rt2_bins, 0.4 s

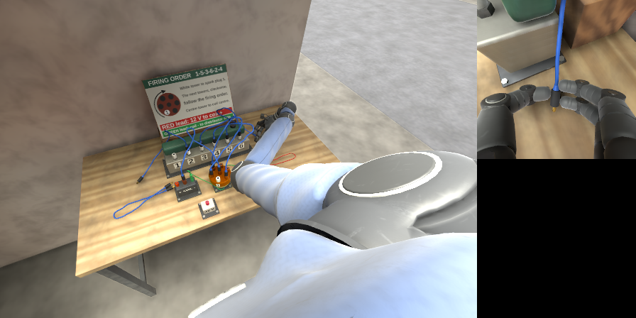R 769 -698 17, 41 44 -80, 72 -69 -1, 13, tips 0 -21 159, 15 12 160, -15 17 160. Base. Head -38 50. Camera 118 -56 899, 50 -40 -77, -62 -78 0

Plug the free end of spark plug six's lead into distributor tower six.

0 128 128 128 128 128 128 255 128 132 127 128 126 127 128 126 128 128 128 128 128 128
